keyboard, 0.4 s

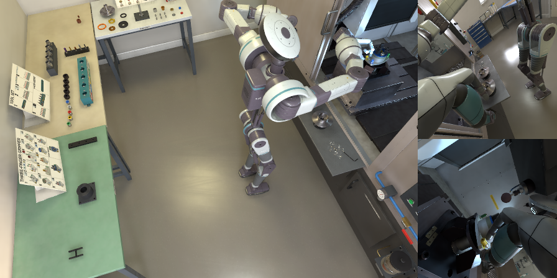R 1017 1515 1605, 44 79 -42, 90 -38 22, 15, tips 21 33 153, 23 83 155, 9 54 93. L 532 1592 1706, 4 100 2, -34 -1 94, 19, tips 22 -31 153, 23 -85 155, 9 -55 93. Base. Camera 1805, -4 84 53, 100 5 0

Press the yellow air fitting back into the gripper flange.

R> a1 f3 L> x1
